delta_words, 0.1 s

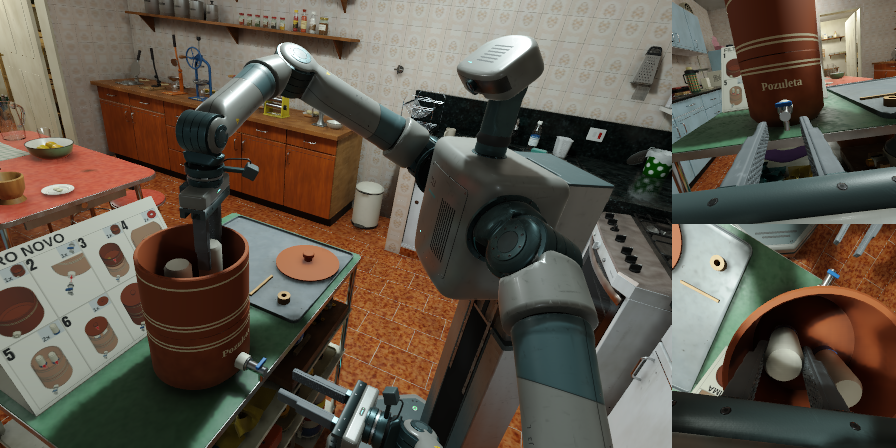R -217 440 648, 0 100 0, -8 0 -100, 47. L -24 643 511, -91 -1 42, 42 0 91, 44. Base. Camera 1543, 5 46 89, 99 -10 0

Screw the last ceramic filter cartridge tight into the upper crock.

R right 0 cw 35 close 10 L right 0 B500500500
